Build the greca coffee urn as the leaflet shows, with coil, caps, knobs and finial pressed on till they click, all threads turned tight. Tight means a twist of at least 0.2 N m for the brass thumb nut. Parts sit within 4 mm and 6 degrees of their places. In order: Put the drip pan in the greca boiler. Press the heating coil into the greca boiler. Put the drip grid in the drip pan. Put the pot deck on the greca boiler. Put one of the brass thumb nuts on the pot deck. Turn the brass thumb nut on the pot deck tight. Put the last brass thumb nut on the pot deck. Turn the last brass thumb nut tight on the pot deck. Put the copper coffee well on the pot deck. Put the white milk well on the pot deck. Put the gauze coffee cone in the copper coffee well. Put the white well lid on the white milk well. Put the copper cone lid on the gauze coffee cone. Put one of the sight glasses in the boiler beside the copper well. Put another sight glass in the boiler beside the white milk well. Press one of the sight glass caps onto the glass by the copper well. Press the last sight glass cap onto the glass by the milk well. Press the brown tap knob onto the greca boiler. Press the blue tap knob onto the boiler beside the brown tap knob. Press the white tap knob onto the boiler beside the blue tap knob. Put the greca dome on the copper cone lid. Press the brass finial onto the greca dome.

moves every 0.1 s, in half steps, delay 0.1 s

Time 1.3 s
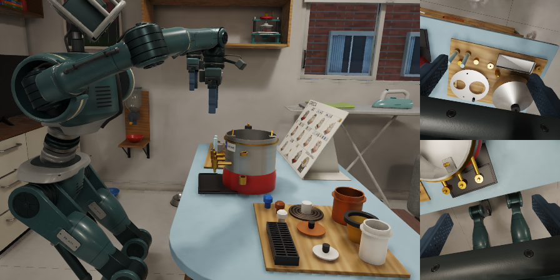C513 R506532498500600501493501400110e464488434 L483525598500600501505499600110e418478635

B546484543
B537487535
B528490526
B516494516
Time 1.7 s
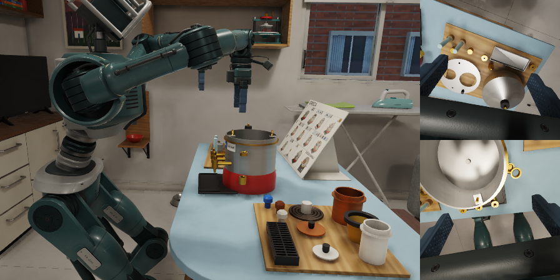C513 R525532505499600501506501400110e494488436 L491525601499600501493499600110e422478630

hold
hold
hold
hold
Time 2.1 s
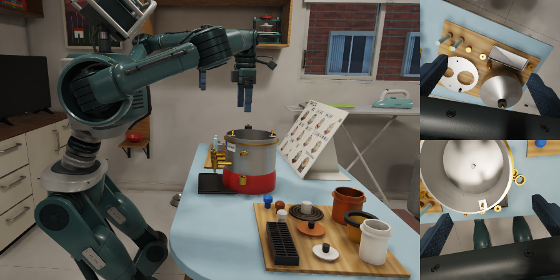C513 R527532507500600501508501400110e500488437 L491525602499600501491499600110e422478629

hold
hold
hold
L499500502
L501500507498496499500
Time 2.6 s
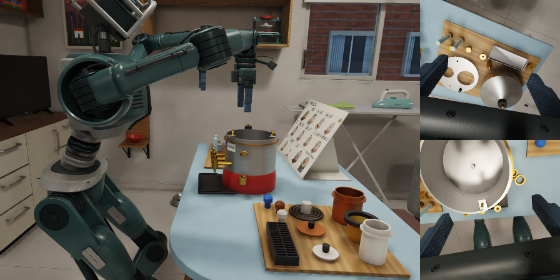C513 R527532507500600501508501400110e500488437 L491525602499600501491499600110e422478629

L502498519497490496500
L502498532496482496500e483512507
L503500544493476496500e480516508
L502504555491470496500e476524513
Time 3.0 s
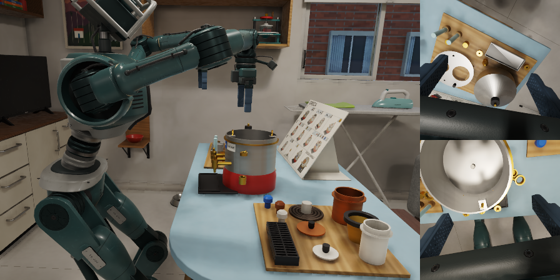C513 R528532507500600501508501400110e500488437 L492524607502600498482502598110e420480630

L499508564489464495500e474534516
L498514572487460494500e471540517
L498522577485456495500e474546516
L497532579482454496500e479554516
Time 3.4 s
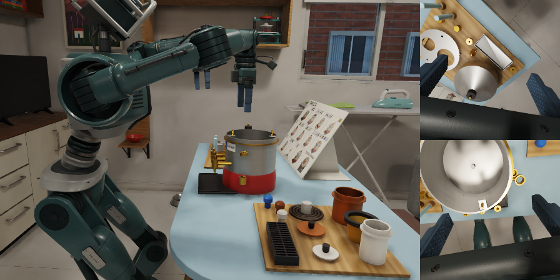C513 R528532507500600501508501400110e500488437 L492527621508599490456513589110e415487633

L496542576480454499500e483560516
L498552571479456501500e495562515
L502564563479456505500e505564513
L506572555480458508500e513564511
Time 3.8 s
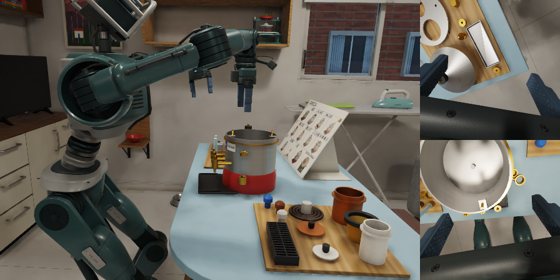C513 R528532507500600501508501400110e500488437 L491536637514596478429525566110e412500637

L513578542479460510500e520562510
L519580529480464513500e531560504
L524578519484470514500e541556503
Re498496499 L529574510488474516500e547546499
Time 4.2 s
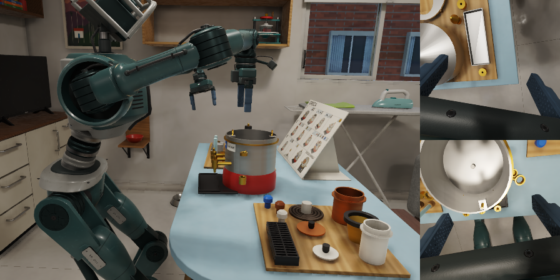C513 R528532507500600501508501400110e500488437 L495553646514593467411527538110e416513639

L535564502491476518500e553534497
L541554498495478520500e557526493
L540546495500482518500e560520492
L536536495503486517500e550510489
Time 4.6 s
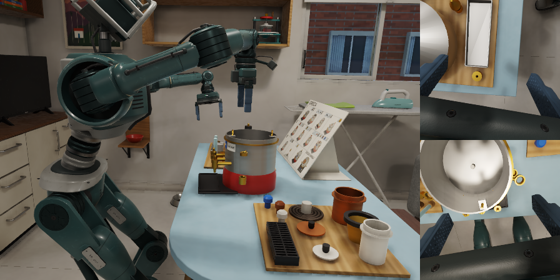C513 R528532507500600501508501400110e500488437 L502566646507593463404516521110e428522638

L533528496504488515500e548504488
L532516498505488512500e547500490
L528510498506490510500e538498490
L522506500507492508500e533494492
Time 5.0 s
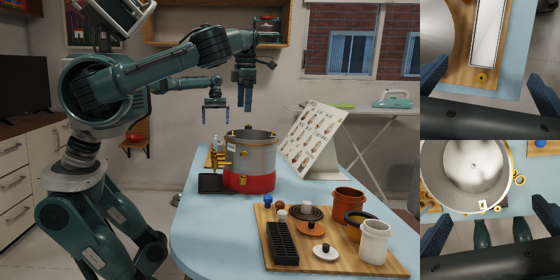C513 R528532507500600501508501400110e500487437 L510571645501594466401505512110e439523635

L518502500506494505500e525492495
L513500500504496504500
L508498502503498504500
hold
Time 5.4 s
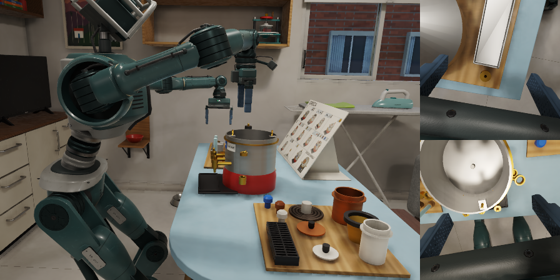C513 R528532507500600501508501400110e500488437 L513572646498595470400500508110e445522634

hold
hold
R506508474500504500500 L498522499501500498464
R511516445500508500500 L498546499
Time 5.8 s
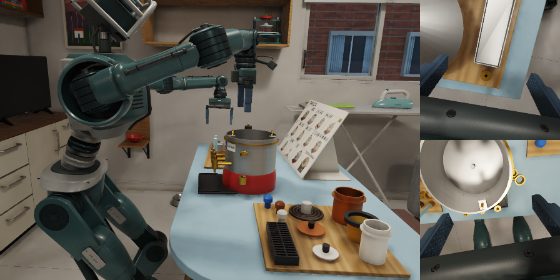C513 R528532506500600501507501400110e500488437 L514572646498596471400500508110e446522633

R519526418500514500500 L498568499
R523532400500516500500 L500580500
R527536388500518500500 L499572502502500501500
R526536385498518499500 L500550500
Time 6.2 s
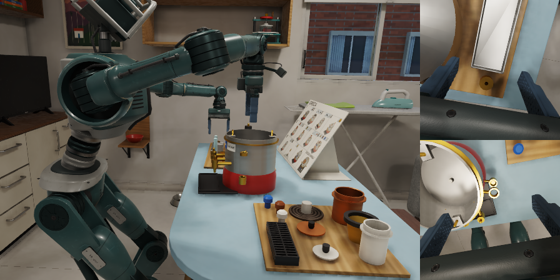C513 R532538488500600501497501400110e498491423 L513587646498596471400500508078e445526633

R525534387497518501500 L500524500
R525534387499518502500
R526534385500518500500e465520436
R527534384498518499500e462518441
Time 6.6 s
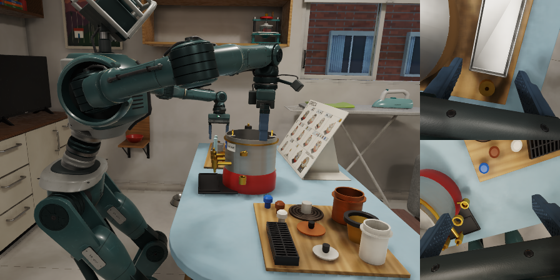C513 R538546463500600501483501401110e492497406 L513592646498596471400500508074e446529632

R526534385498518499500e465520449
R525536387497518501500e468522457
R524534389500518500500e471520463
R523532395500518500500e473520469
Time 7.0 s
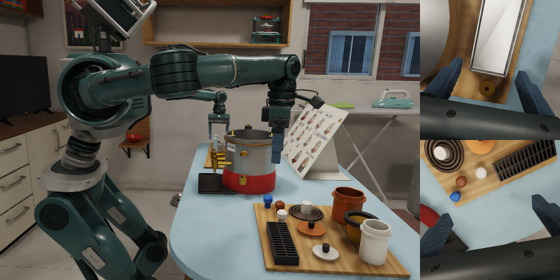C513 R543552441500600500471500404110e484502395 L513592646498596471400500508074e446529632

R517526417498514499500e483512480
R513518442498510499500
R508508470
R503502490
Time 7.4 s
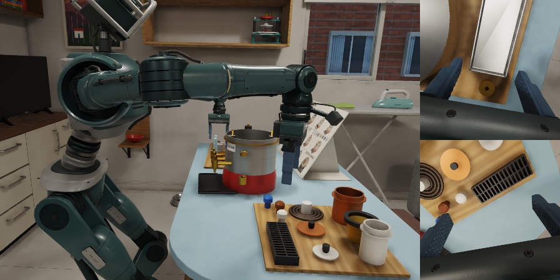C513 R548558422500600500461500408110e480505390 L513592646498596471400500508074e446528632

hold
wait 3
R499500502
hold
R499500502
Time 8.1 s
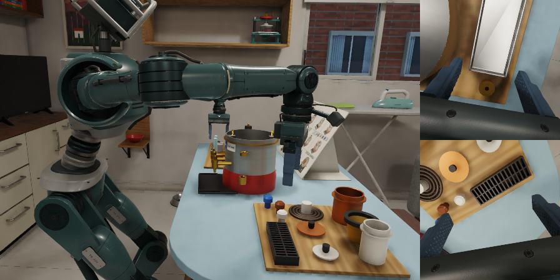C513 R548558421500600500461500408110e479505390 L513592646498596471400500508074e446528632

hold
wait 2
L499514502
L497526501
L497530501
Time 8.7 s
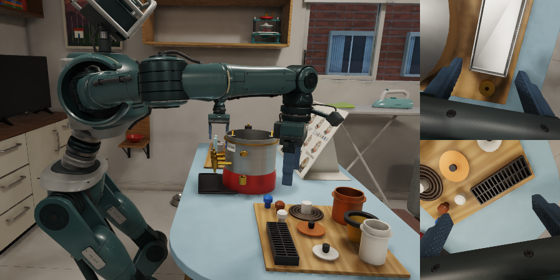C513 R547558422500600500461500408110e479505390 L513593646498596471400500508074e446529632

L500526500498500499500
hold
L500504500
L500500500
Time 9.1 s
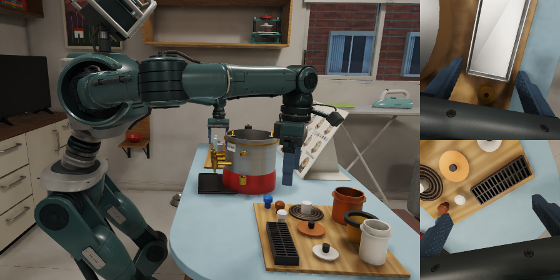C513 R548558422500600500461500408110e479505390 L513598646498596471400500508074e447531631

L500500500500500500478
hold
hold
hold
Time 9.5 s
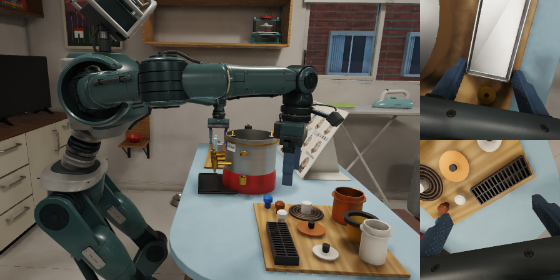C513 R548558422500600500461500408110e479505390 L513598646498596471400500508060e447531631

hold
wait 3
L500474500
L502442501
L500410500
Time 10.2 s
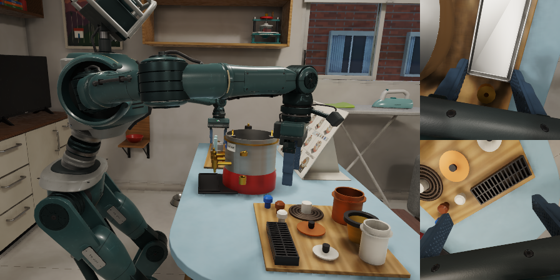C513 R548558422500600500461500408110e479505390 L513596646498596471400500508059e447530632

L499392493e483458512
L494392468
L488404438499498502500
L481430412
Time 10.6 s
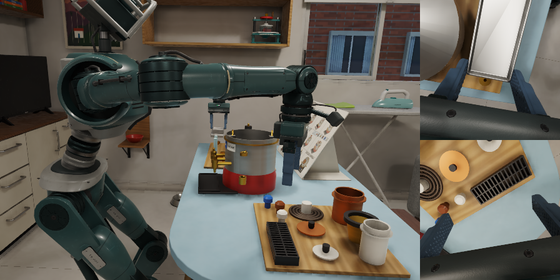C513 R548558422500600500461500408110e479505390 L513575643498596471400501508059e443522634

L478452395498498499500
L476472386498496499500
L475484380
L476488378497498501500
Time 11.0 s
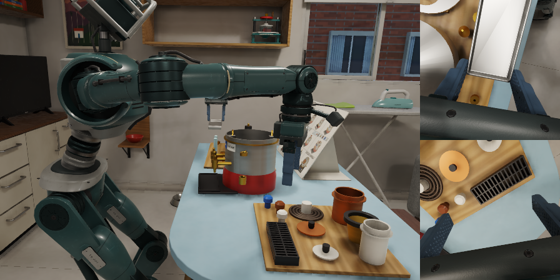C513 R547558422500600500461500408110e479505390 L508563622499596472400501506059e434519637

L476488378497496501500
L476488378
L476490378496498500500e517498497
L476490378496498500500
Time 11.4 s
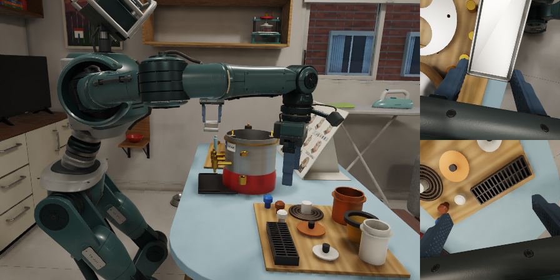C513 R547558422500600500461500408110e479505390 L502561596500596472400501503059e433519637

L476488378497496501500
L475490376
L476496378497498501500
L474512382497498501500
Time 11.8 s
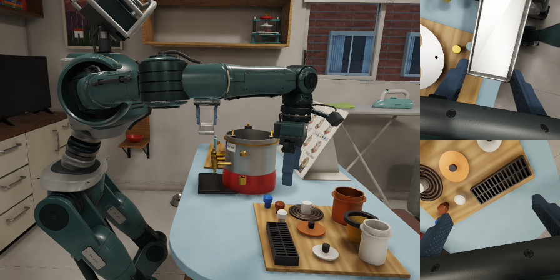C513 R547558422500600500461500408110e479505390 L497559570500596472400501501059e442520635

L475530389497496501500e571514464
L478556400e563526464
L483580418498498499500e553540461
L485600437500498500500
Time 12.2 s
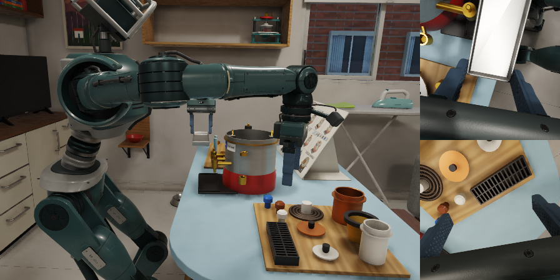C513 R548558422500600500461500408110e479505390 L492565546501596471400501499059e457524628

L490610453
L498606463497498501500
L507594472
L527556487
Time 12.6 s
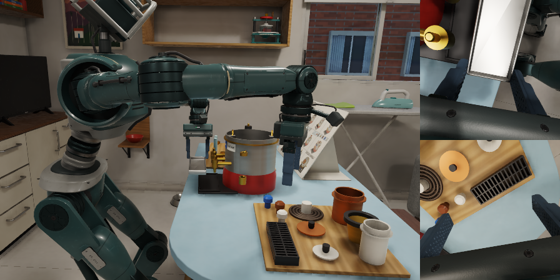C513 R548558422500600500461500408110e479505390 L489587535501596471400500497059e463536621

L544520497
L550502503
L544498502
L526498502
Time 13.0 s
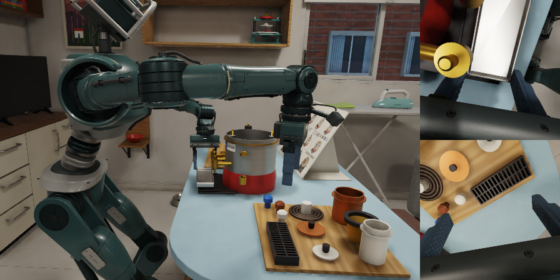C513 R548558422500600500461500408110e479505390 L497595533501596471400500497059e466540617

hold
hold
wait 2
L500500500
L499504502
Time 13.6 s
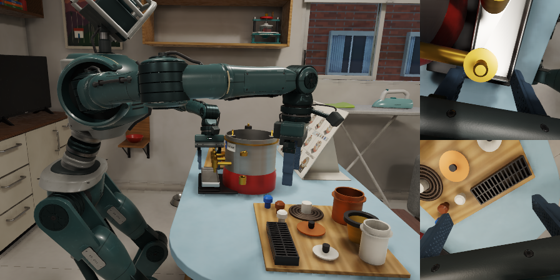C513 R548558422500600500461500408110e479506390 L501595533501596471400500497059e467540616

L496508503
L496510503
L499510502
L499510502e501496498
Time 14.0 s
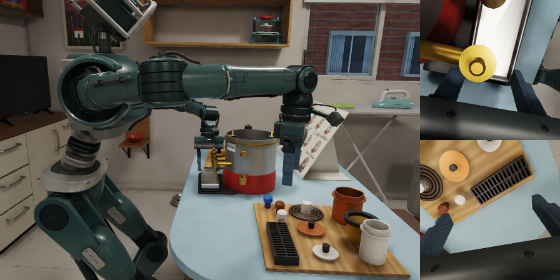C513 R547558422500600500461500408110e479506390 L500596534501596471400500497059e466541617

L500510500
R500500500 L500510500500500500500
L500510500
L500500500
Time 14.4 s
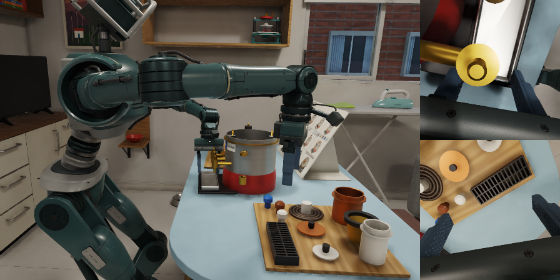C513 R547558422500600500461500408110e479505390 L500598534501596471400500497059e466540617

hold
hold
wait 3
R513514520500500500460 L497500501500500500510
R529530541500498500460 L497496501500500500507
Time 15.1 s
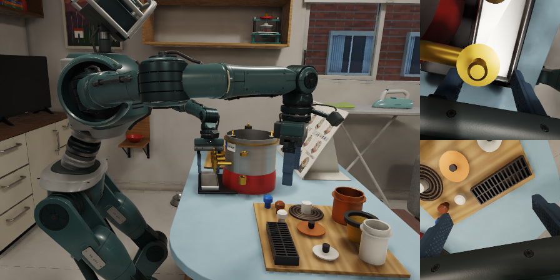C513 R548558422500600500461500408110e479505390 L500598534501596471400500497059e466541617

R542546563500498500460 L490480506
R552556579500498500460 L487456513
R557562587500498500460 L496428525
R559564588500498500465 L513408538502500501500
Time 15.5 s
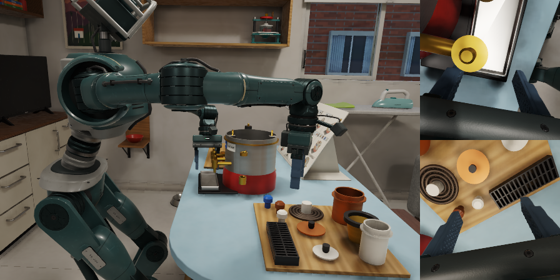C513 R556567434500600500462500408077e489508400 L498594535501596471400500497066e465538619

R558562585 L528404552504500502500
R554560580499498497500 L539412566506500501500
R539556557 L548430579509500500500
R521548530 L554444589511500501500
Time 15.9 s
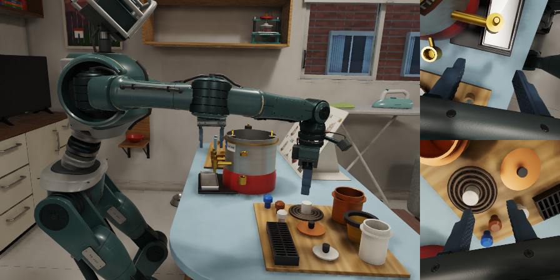C513 R568581453500600500463500407042e501516421 L503574546501596474400500497066e463529623

R509528509 L557462596511500501500e490470511
L560474599513500500500e494472508
R500500500 L561484602513500500500
L562486604513500500500
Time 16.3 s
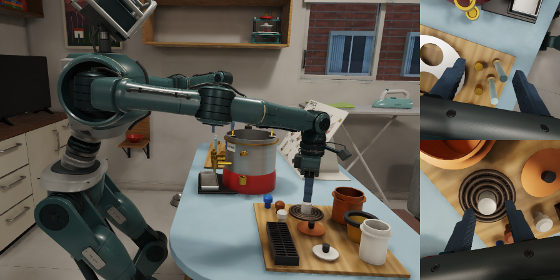C513 R571588457500600500463500407042e503520427 L516565566500598481400500497066e460522626

L563486603516500499500
L564486601516500499500
L560486599515500501500
L557488596513500500500
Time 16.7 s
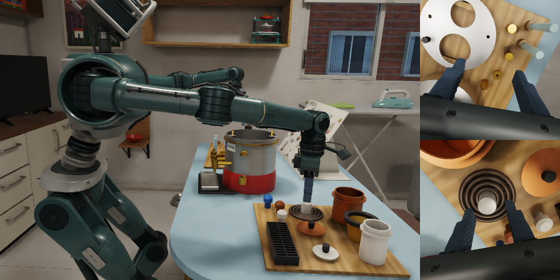C513 R571588457501600500463500407042e503520427 L529561589500600492400500497066e462520625

L547490577512500499500
L532494552510500498500
L518496527
hold
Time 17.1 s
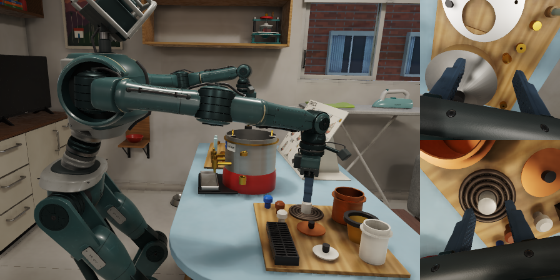C513 R571588457501600500463500407042e503520427 L539559606500600499400500497066e467517621

hold
hold
hold
hold
R502500501
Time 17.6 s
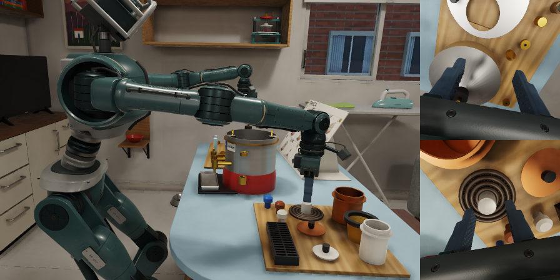C513 R571588457501600500463500407042e503520427 L540558606500600500400500497066e467517621

R503500499
hold
hold
hold
R500520504
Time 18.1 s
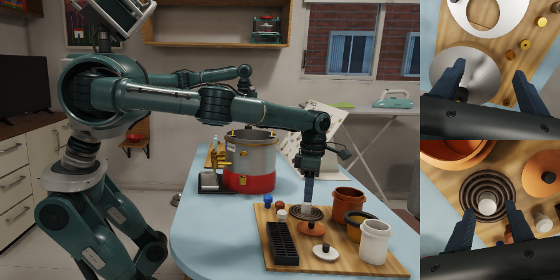C513 R571587457501600500463500407042e503520428 L540558606500600500400500497066e467517621

R500538509503502499500
R499546506
R499538502
R500524500
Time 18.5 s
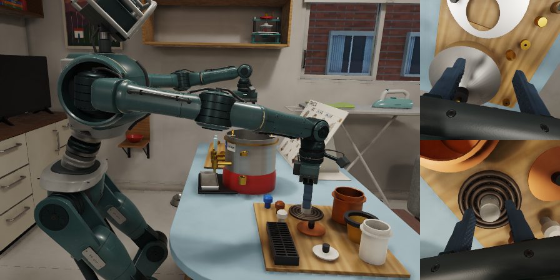C513 R571594458501600501462502408042e503524429 L540558606500600500400500497066e467517621

hold
R500500500
hold
R500500500500500500475
